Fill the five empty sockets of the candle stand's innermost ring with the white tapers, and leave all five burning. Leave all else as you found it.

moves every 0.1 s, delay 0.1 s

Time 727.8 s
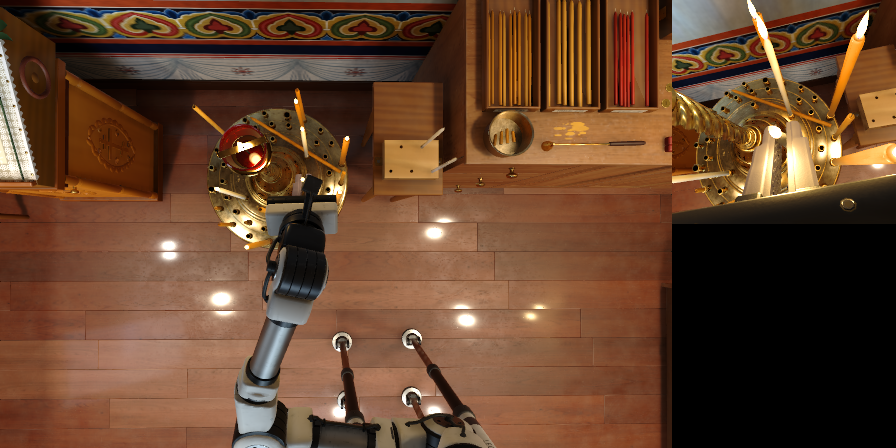C592 R491678270498577564600500503007e471678156

R500505500
R500509500
R500510500
R500507500
hold
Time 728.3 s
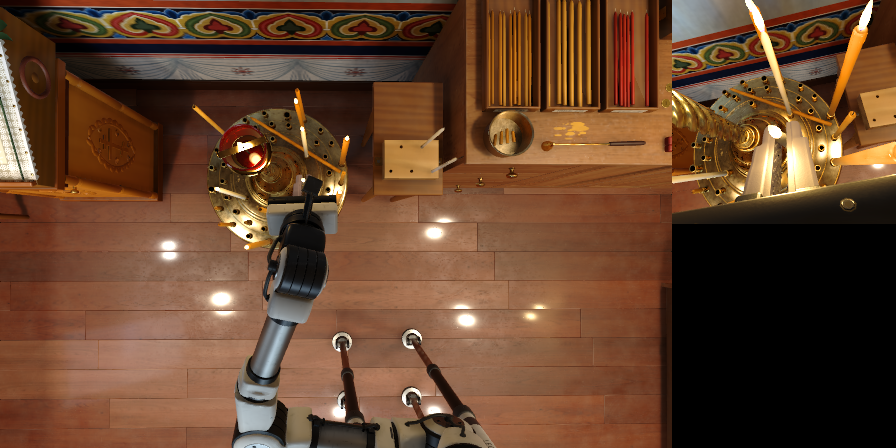C592 R491681270498577564600500503007e471680155

hold
hold
R500502500500500499515
hold
hold
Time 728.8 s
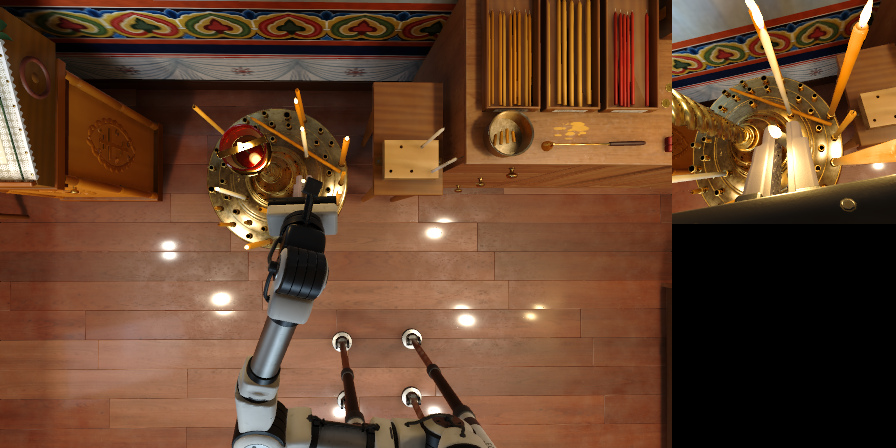C592 R491681270499576565600500503007e471681155

R500502501499500500500
R500501501
hold
R500495497
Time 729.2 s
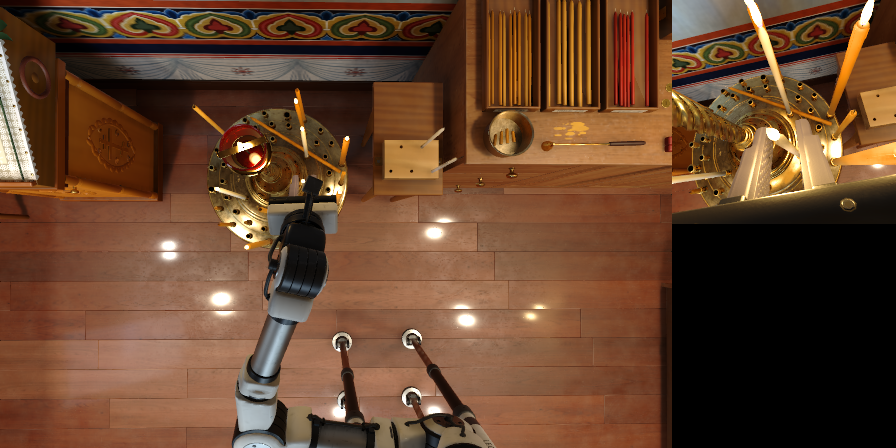C592 R492682270498577564600500502022e471681155

R500488492
R500481487
R501475483
R501478486
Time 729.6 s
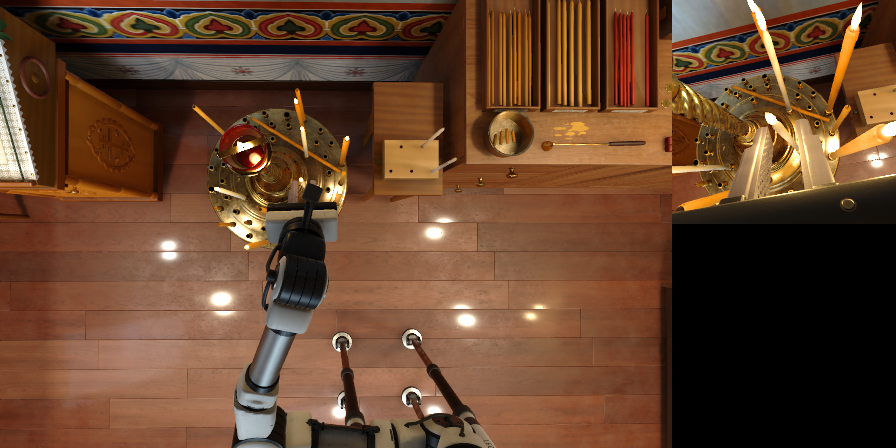C592 R492674265498577564600500503022e471677153

R501489493
hold
hold
hold
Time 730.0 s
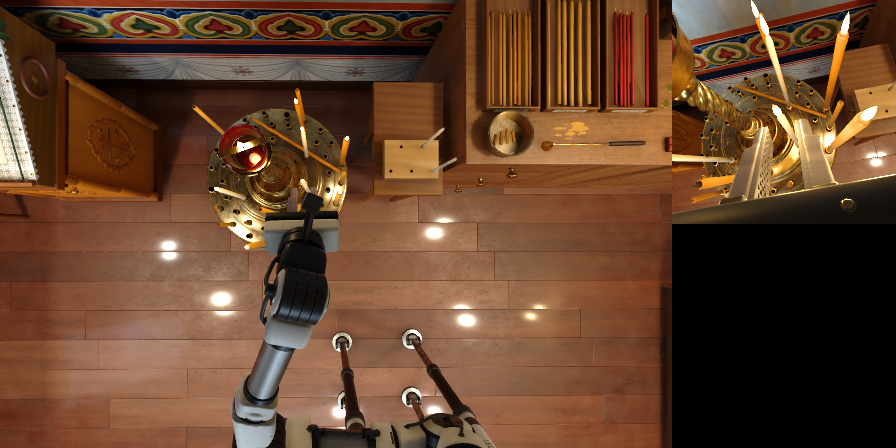C592 R492672263499577564600500502022e471675152

hold
R499489496500499499500
R500477491
R505464488501498501500e504481500
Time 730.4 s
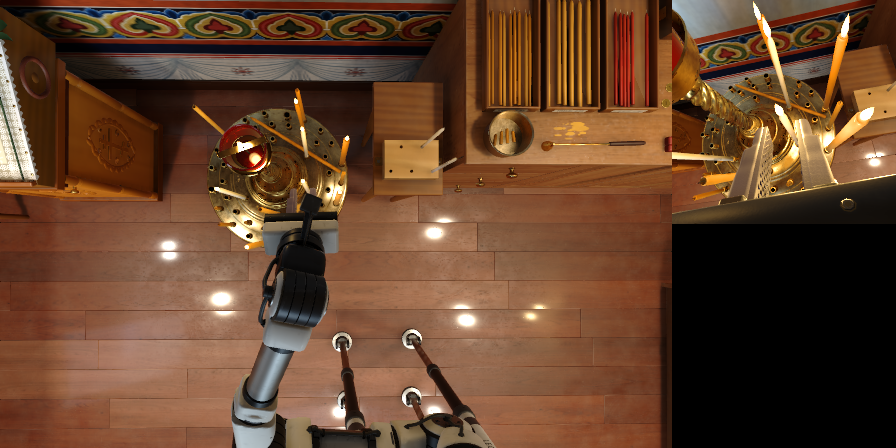C592 R492667261499577564600499503022e471673151

R513459487503498502523
R529467488504499502500
R542479490504499502500
R549488491505499501500
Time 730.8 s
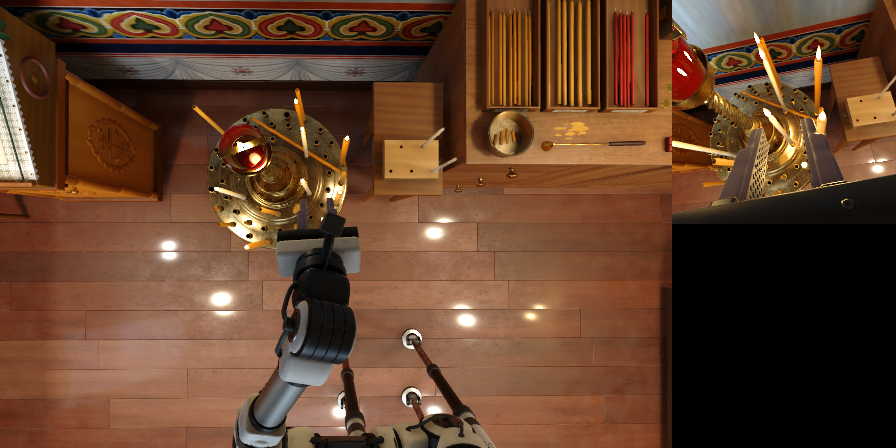C592 R503653256495573568600502506045e473665151

R550494492505499500500
R545498492506499499500
R539500494506500499500
R530500495505501499500
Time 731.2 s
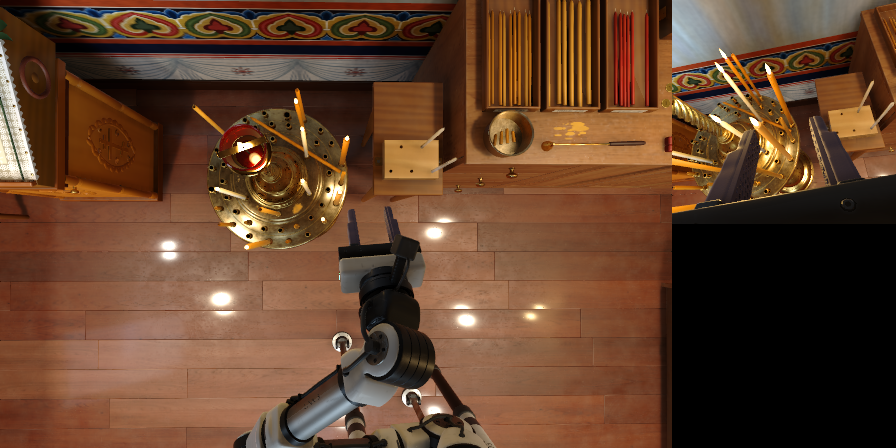C592 R522652253494567574600501507045e475661151

R522500497504501499500
R511500498503501499500
hold
R500500500
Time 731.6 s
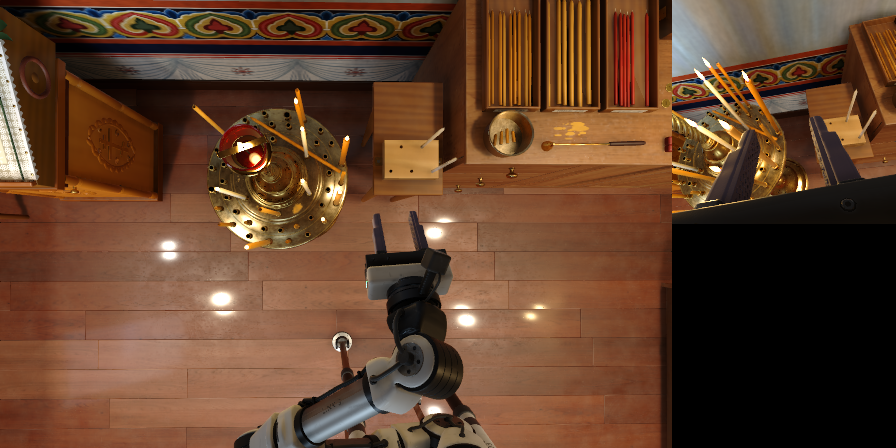C592 R528652252495564577600500506045e475660152

hold
hold
B501502500
B501506500
B501510500
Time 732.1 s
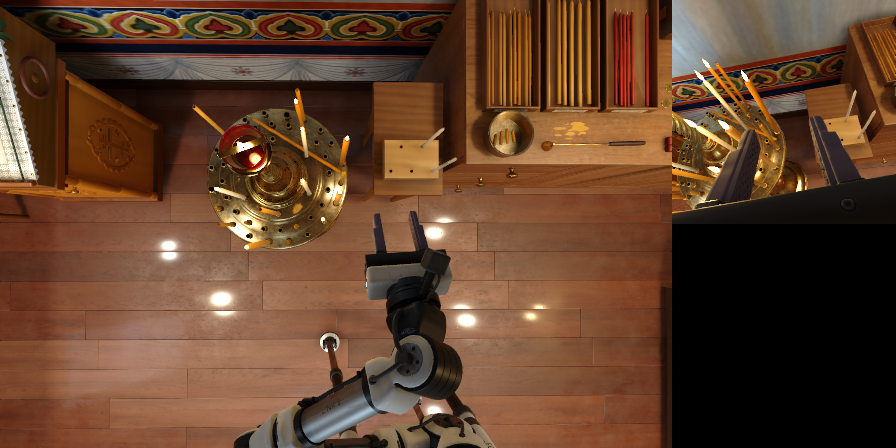C592 R528651252496564577600500506045e474660152

B500513500
B501517500
B501520500
B501524500
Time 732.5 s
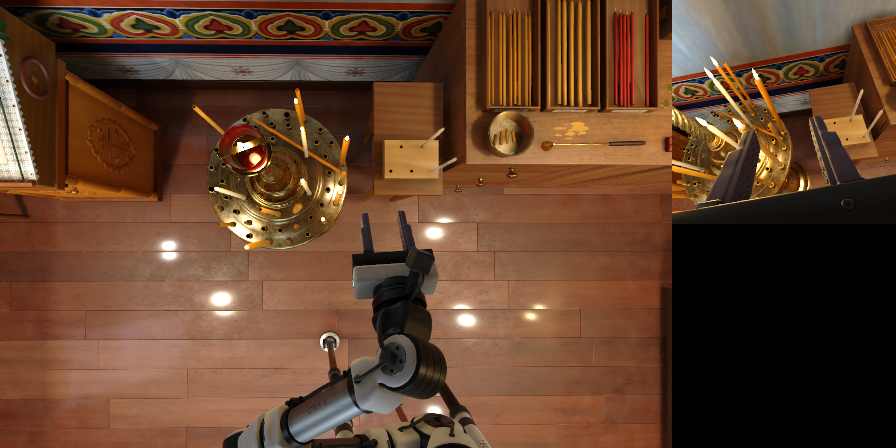C592 R522651252496564577600500506045e467660152

B501527500
B502530500
B502533500
B502535500
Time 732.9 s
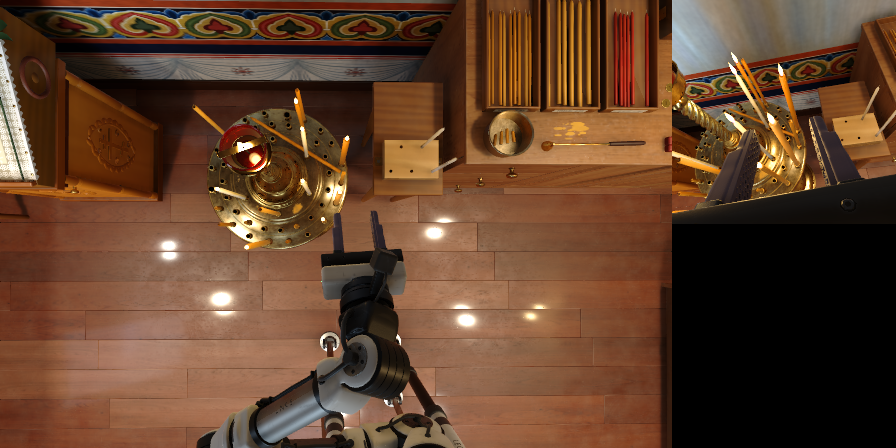C592 R509651252496564577600499506045e454660152

B502538500
B502540500
B502542499
B503543499
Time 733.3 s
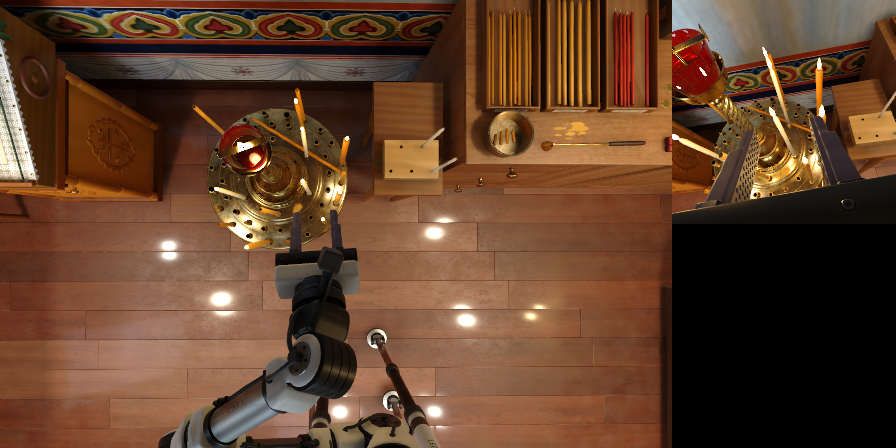C592 R495651252496564577600499506045e442660152

B503544500
B502544500
B502545500
B502545500
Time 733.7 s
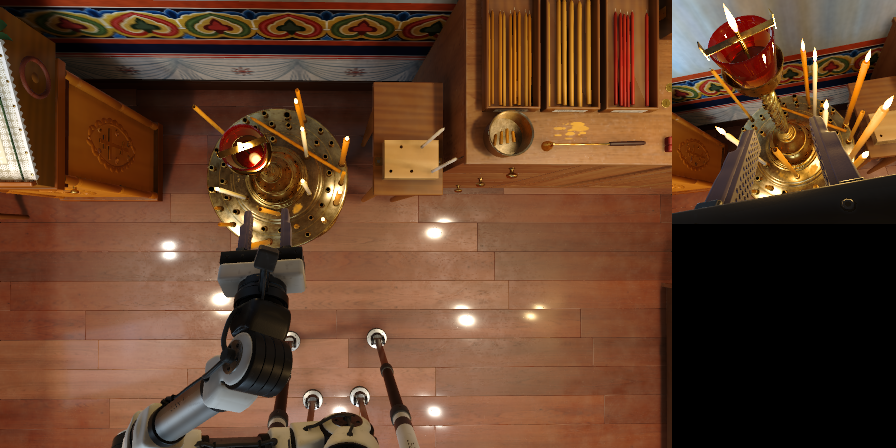C592 R476652253496564577600499506045e423661153

B503545500
B503544500
B503543500
B502542500
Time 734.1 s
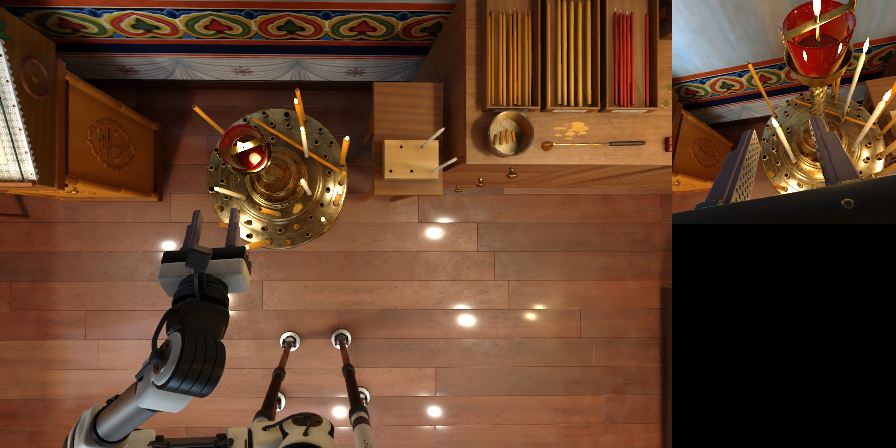C592 R455652253496564577600499506045e399661153

B502541500
B502539500
B502537500
B502534500
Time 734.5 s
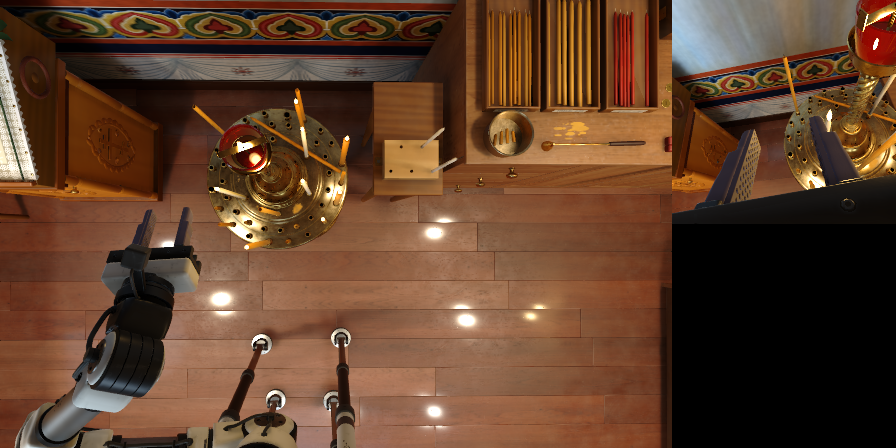C592 R437652253496564577600499506045e383661154

B502532499
B501529499
B501525500
B501522501
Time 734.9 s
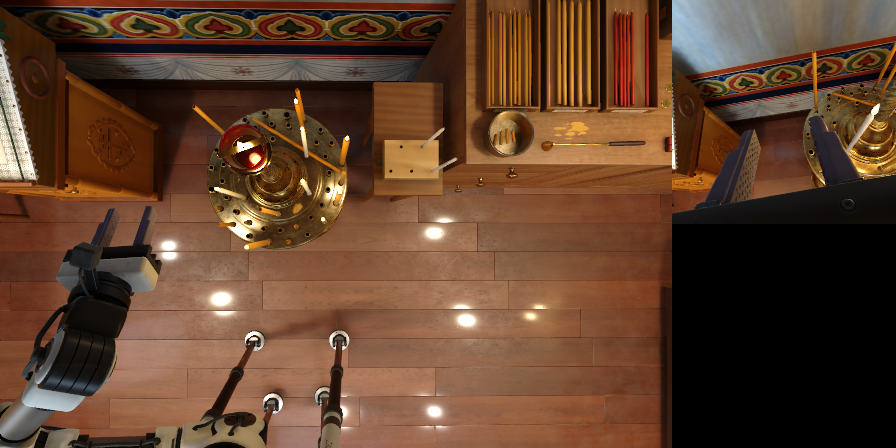C592 R424652254496564577600499506045e370661154

B501519500
B501515500
B501511500
B501507500
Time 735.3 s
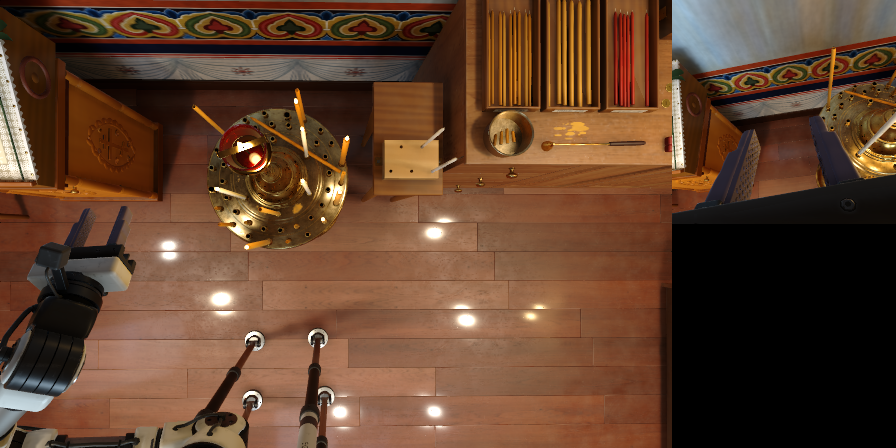C592 R417652254496564577600499506045e363661154

B500504500
hold
hold
hold
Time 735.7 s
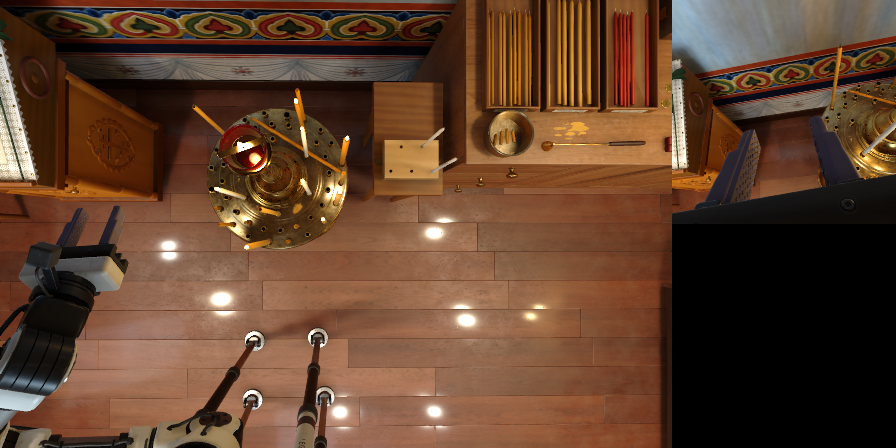C592 R415652254496564577600499506045e362661154

hold
hold
hold
Re499508509
Re497520521
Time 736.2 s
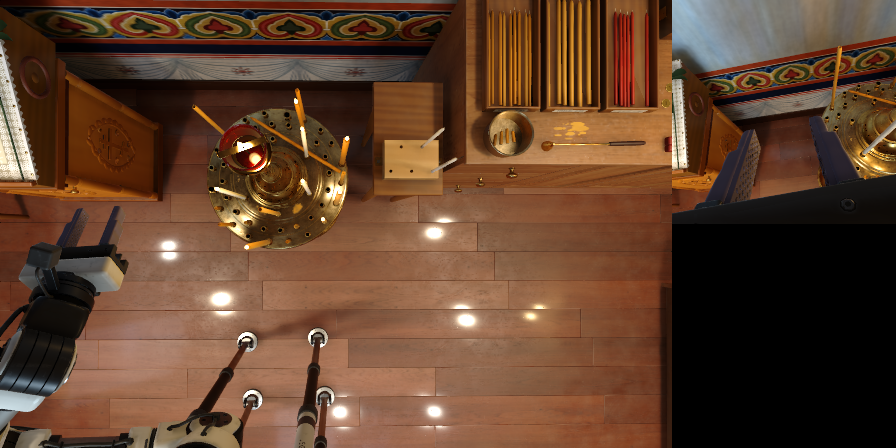C592 R415651254496564577600500506045e362662155

Re498526529
R500500501e500527531
Re502521526
hold
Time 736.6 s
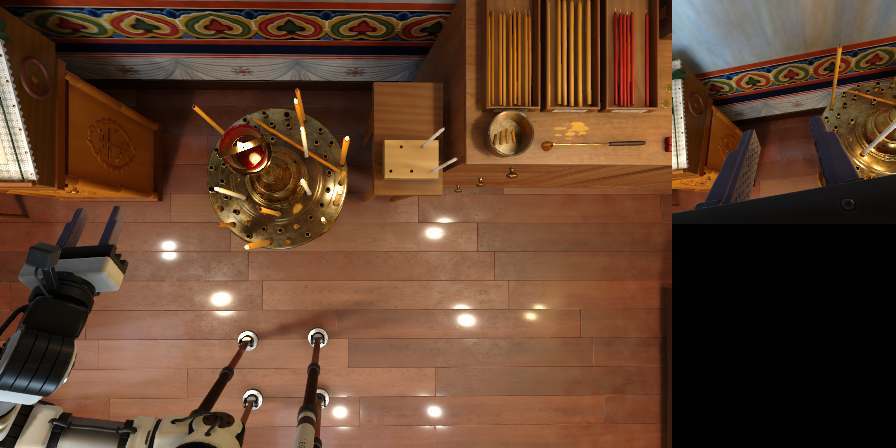C592 R415652254496564577600499506045e362672167

hold
hold
R514502499500503500500
R529503498499506499500
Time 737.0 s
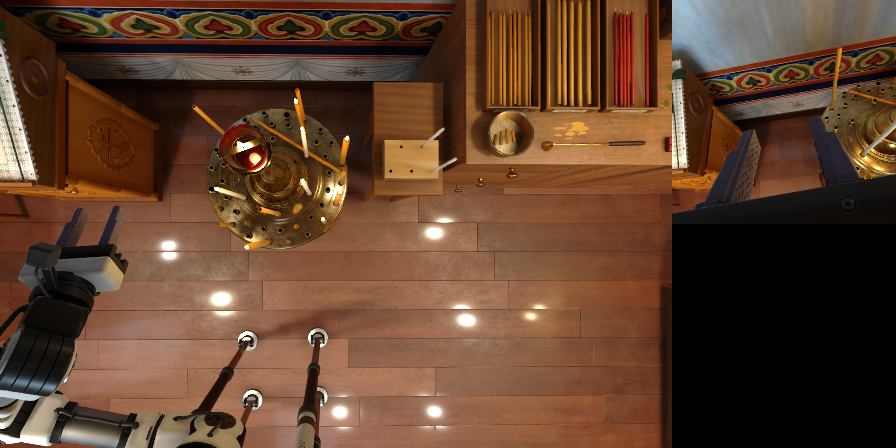C592 R416652254496564577600499506045e362673168

R544504496497509498500
R553504494496511497500e512494527
R558504493496513496500
R560505492495514496500
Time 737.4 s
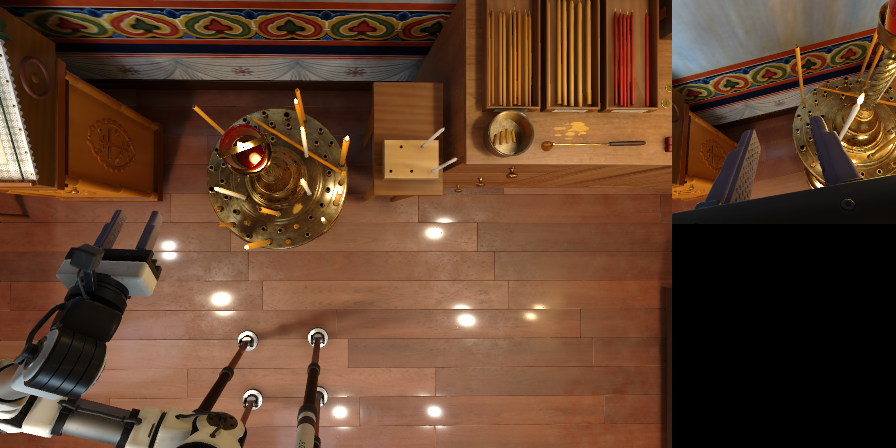C592 R435653251509567573600496491045e367670179

R560505491495514496500
R560504491495513496500
R560505492495512496500
R560506492494512497500e527491533
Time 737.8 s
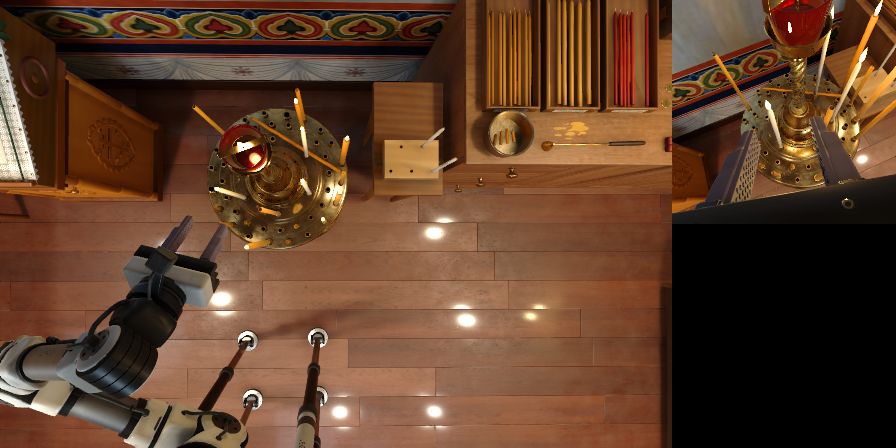C592 R461655248527571565596489473045e376665191

R559506492495511497500e530491532
R559506493495510498500e532489530
R558507494495508498500e534488528
R558508495496507499500e536488526
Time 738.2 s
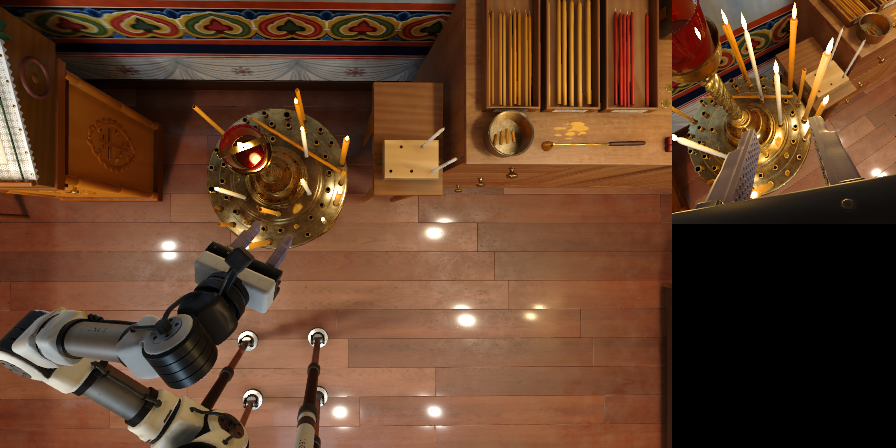C592 R487658244538575554590484460045e389660204

R557510496497505499500e538488524
R557510497497503499500
R556511498497502500500e544489521
R556513499498500500500e551500526
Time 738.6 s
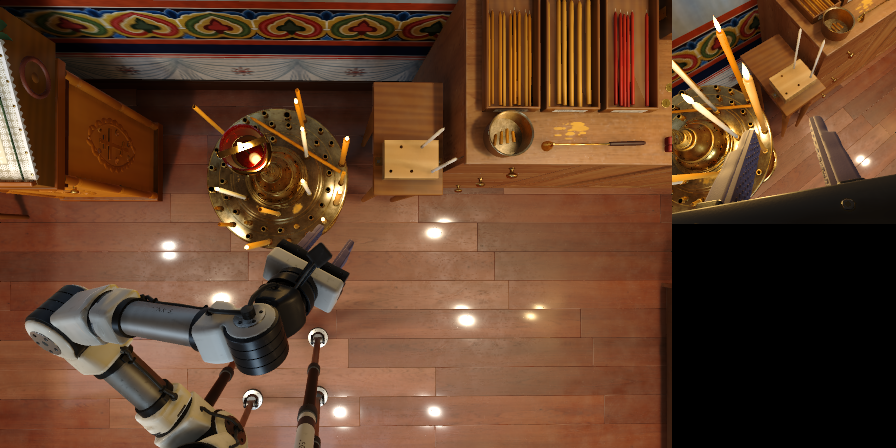C592 R508661243542577548587481455045e402656212

R555514501498498500500e554504525
R555515503499497500500e557509523
R554517504500496501500e556507517
R553519505500495501500e554501510
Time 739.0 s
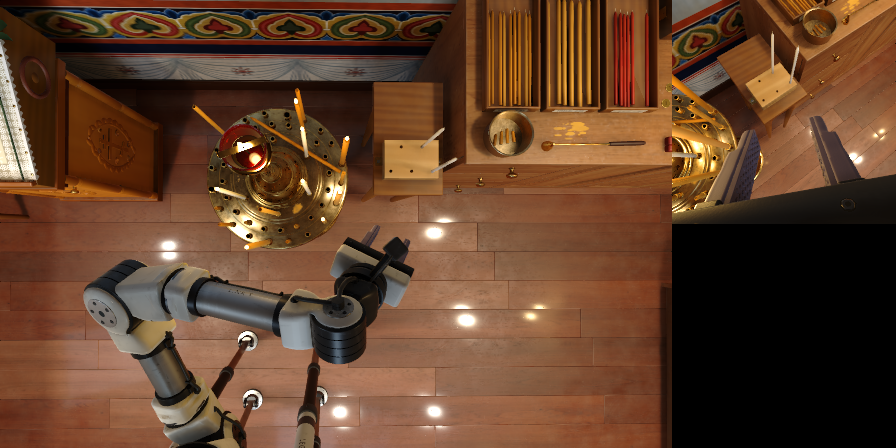C592 R535668243540579546589480458045e431657223

R551521507501493502500
R550523509501492502500
R549525512502491501500
R547527514503490501500
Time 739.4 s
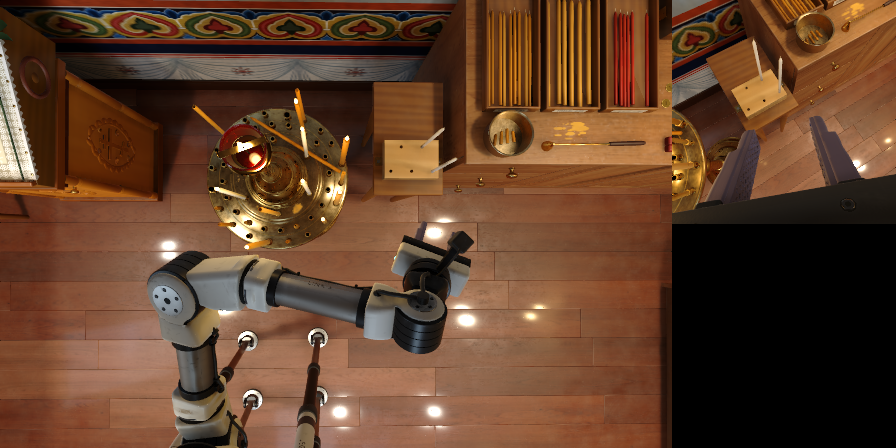C592 R557678246532581550593483467045e454656224

R543531517504489502500
R539535519504489503500
R533539522505489503500
R528541525507490503500
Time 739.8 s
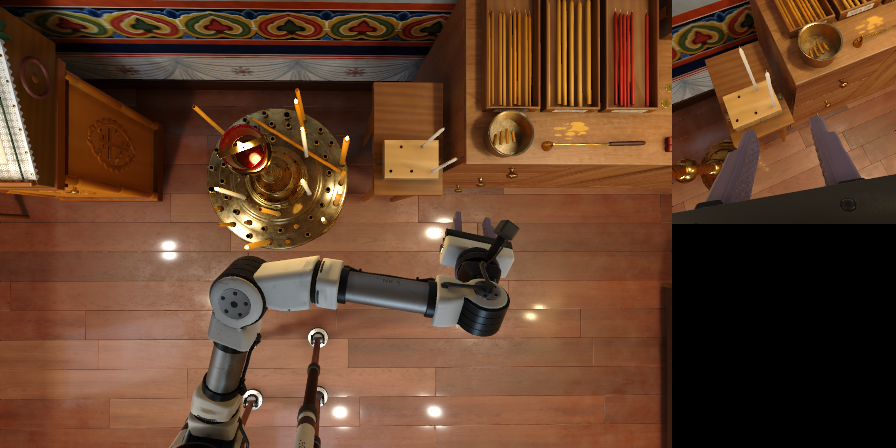C592 R574690252522579557597488480045e471659222

R520544529508491503500
R512546532509493503500
R503546534509495503500
R495544535508497503500
